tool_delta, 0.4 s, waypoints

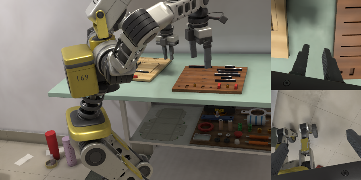R 169 485 1272, 0 100 0, 26 0 -97, 110. L 90 696 1908, 0 100 0, 82 0 -57, 25. Base. Camera 811, -5 41 91, 99 12 0

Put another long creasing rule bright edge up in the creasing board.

L500500500500500500500 B548501522
